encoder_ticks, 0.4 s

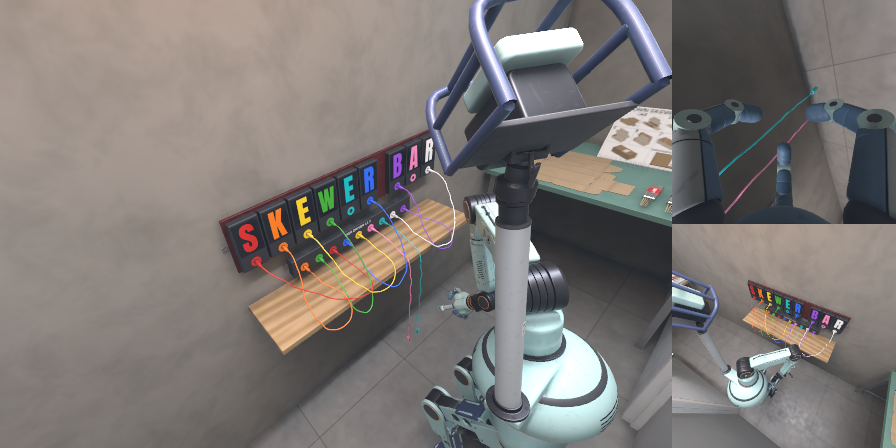R joints 42 76 125 -31 -70 -145, 288 -203 537, 67 -5 -74, -44 77 -46, 54, tips 0 -34 136, 30 17 136, -30 18 136. Torso joints 196. Base. Camera -203 681 1661, 68 -47 -56, -62 -78 -10
2523,2916,3467,1690,1246,395,54,0,-34,136,30,17,136,-30,18,136,196,0,0,2048

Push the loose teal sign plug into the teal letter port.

2358,3014,3328,1872,1322,561,54,0,-34,136,31,18,136,-31,18,136,196,0,0,2048
